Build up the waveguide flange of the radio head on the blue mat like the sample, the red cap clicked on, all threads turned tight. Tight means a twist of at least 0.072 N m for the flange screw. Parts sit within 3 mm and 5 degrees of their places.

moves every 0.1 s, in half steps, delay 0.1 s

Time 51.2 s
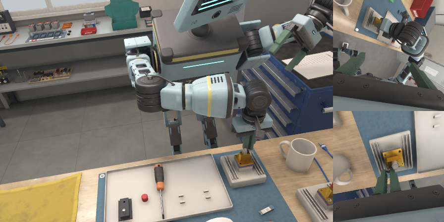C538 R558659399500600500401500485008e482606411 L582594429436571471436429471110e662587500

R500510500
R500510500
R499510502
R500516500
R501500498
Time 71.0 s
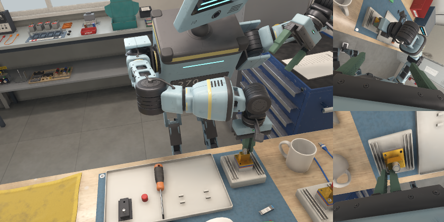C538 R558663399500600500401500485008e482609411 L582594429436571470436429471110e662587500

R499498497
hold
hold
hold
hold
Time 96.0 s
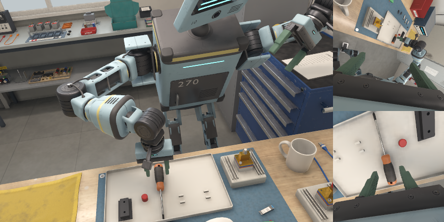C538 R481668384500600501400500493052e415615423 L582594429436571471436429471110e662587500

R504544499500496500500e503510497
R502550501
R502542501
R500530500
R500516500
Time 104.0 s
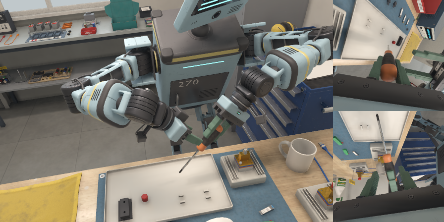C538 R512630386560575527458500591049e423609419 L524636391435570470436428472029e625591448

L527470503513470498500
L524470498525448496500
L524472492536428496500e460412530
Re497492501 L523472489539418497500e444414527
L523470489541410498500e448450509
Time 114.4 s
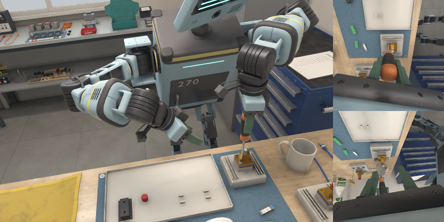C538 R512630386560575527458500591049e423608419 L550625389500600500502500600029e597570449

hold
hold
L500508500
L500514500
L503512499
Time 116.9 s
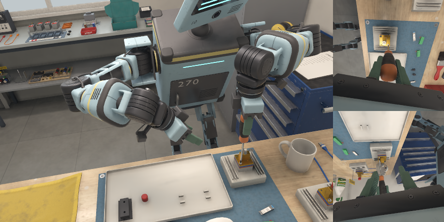C538 R512630386560575527458500591049e423608419 L550627389501600500486500401029e603586442

L498506499501618503500
L498506499501620503500e504512495
L498506499501618503500
L497506501501618503500
L497504501501610503500
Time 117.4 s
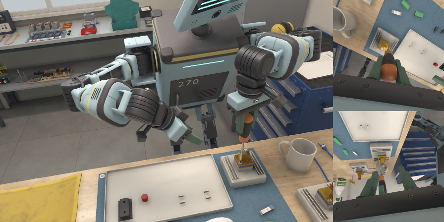C538 R512630386560575527458500591049e423608419 L550627389501600500405501468029e604589440

L498498499501562503500
L498490499501504503500
L498490499499446502500
L498494499497406501500
L501500498498390499500e500486506
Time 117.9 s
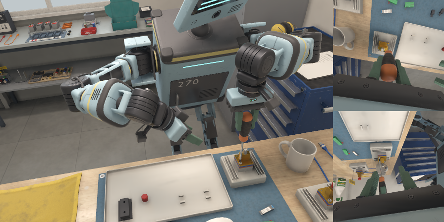C538 R512630386560575527458500591049e423608419 L550626389500600500403500477029e604590440

L501500498500386500500
L501498498499386502500
L500500500499386502500e500482506
L503500499498384499500
L501498498498386499500
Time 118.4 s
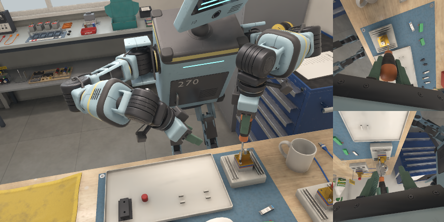C538 R512630386560575527458500591049e423608419 L550626388500600500474500404029e603587442

L500500500500386500500
L502500501500384500500
L502500501500384500500
L502498501498386499500e495478509
L502500501498384499500
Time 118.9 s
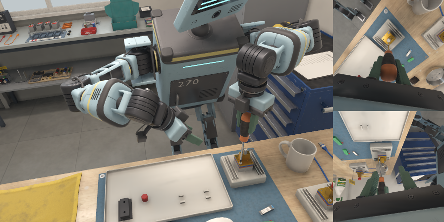C538 R512630386560575527458500591049e423608419 L550626388500600500572500431029e603583443

L502500501500386500500
L502500501500384500500
L502500501498384499500e492476512
L499500502498384499500
L499498502500384500500
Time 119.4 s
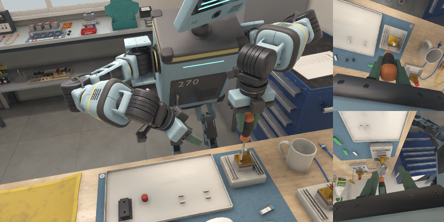C538 R512630386560575527458500591049e423608419 L550626389500600500595500532029e601577446

L500498500500384500500
L502500501500384500500
L501500503498386499500
L499498502498394499500e485476514
L498498499500432500500
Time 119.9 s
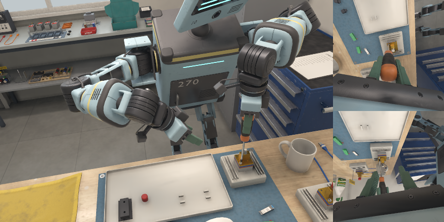C538 R512630386560575527458500591049e423608419 L550626389500600500517500599029e599572449

L500500500500476500500
hold
hold
L500506500
L498512499500508500500
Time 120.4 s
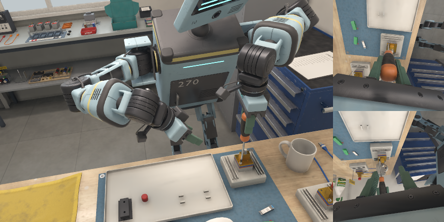C538 R512630386560575527458500591049e423608419 L550626389500600500497500600029e597570450

L498510499500548500500
L501504498500592500500
L501504498502614501500
L501504498502618501500
L499504497500620500500e510520489
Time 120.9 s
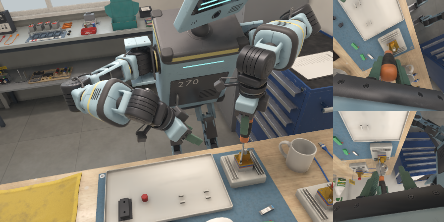C538 R512630386560575527458500591049e423608419 L550627389500600500560500580029e600574447

L499504497500620500500
L499504497502620501500
L501504498501618503500
L501504498501618503500
L498504499499618502500e507516492
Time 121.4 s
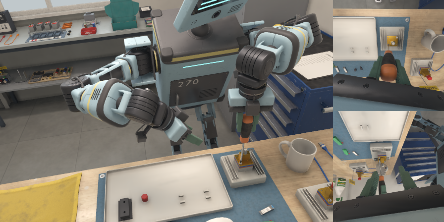C538 R512630386560575527458500591049e423608419 L550627389500600500599500483029e602580444

L496504499500620500500
L496504499500620500500
L498504499501618503500
L498504499501618503500
L498504499501618503500e506514496
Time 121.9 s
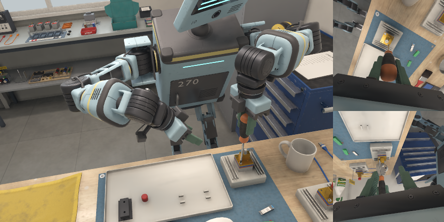C538 R512630386560575527458500591049e423608419 L550627389501600500529500404029e603585442

L498504499501618503500
L498504499501618503500
L498504499501618503500
L497504501501618503500
L497504501501620503500
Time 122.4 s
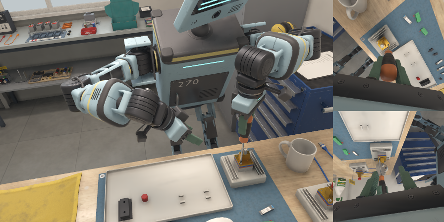C538 R512630386560575527458500591049e423608419 L550627389501600500428501430029e603588441

L497504501501620503500e507512498
L498502499501610503500
L498496499501564503500
L498488499499504502500
L498488499499446502500
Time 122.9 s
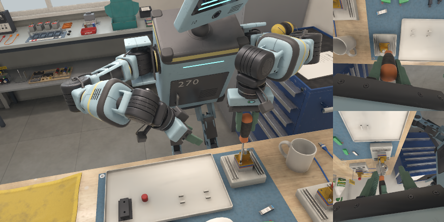C538 R512630386560575527458500591049e423608419 L550627389501600500400501505029e604591440

L500496500499404502500
L500500500500388500500
L501500498498386499500e499480508
L499498497498384499500
L500498500500384500500
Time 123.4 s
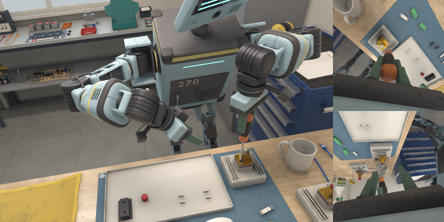C538 R512630386560575527458500591049e423608419 L550626389500600500427500431029e603588441

L500500500500384500500
L501502498498386499500
L501500498498386499500
L502498501498386499500
L502498501499386502500e499478510
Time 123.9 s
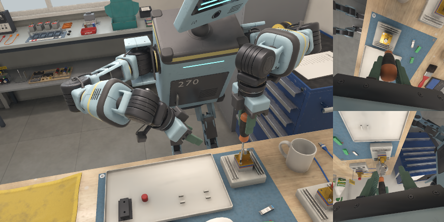C538 R512630386560575527458500591049e423608419 L550626388500600500537500407029e603585442

L502500501499386502500
L502500501498384499500
L500500500498384499500
L500500500500384500500
L502498501500386500500
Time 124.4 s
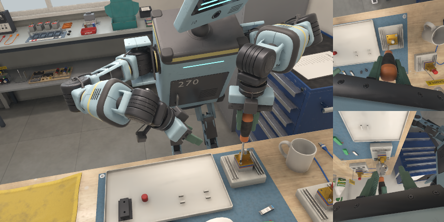C538 R512630386560575527458500591049e423608419 L550626388500600500599500489029e602580445

L502498501500384500500e492476512
L501500503500384500500
L499500502498384499500
L500500500498386499500
L500498500500386500500
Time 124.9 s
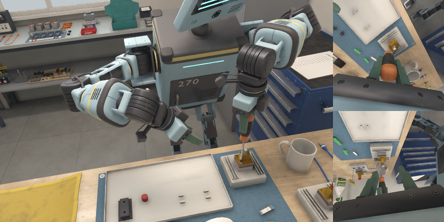C538 R512630386560575527458500591049e423608419 L550626389500600500556500583029e600574447

L502498501500392500500
L500500500500432500500
L499500502500474500500
hold
hold
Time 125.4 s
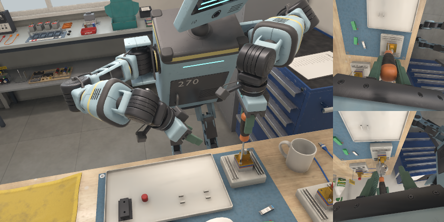C538 R512630386560575527458500591049e423608419 L550626389500600500497500600029e598571449

L503506499
L503514499500508500500e500500500
L500512500500550500500
L498504499500594500500
L499504497502614501500
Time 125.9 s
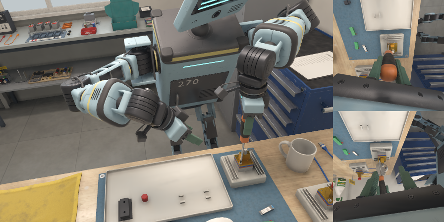C538 R512630386560575527458500591049e423608419 L550627389500600500522500598029e598571449

L501504498502616501500
L500504500500618500500
L500504500500620500500
L499504497502620501500e507520492
L499504497502620501500
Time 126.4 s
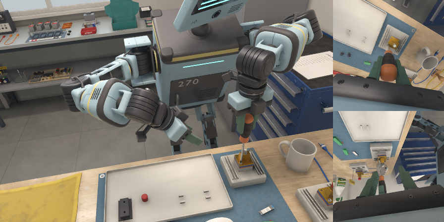C538 R512630386560575527458500591049e423608419 L550627389500600500597500526029e601578446

L498504499500618500500
L498504499500618500500
L499504497502618501500
L499504497502618501500
L498504499499618502500e506514494
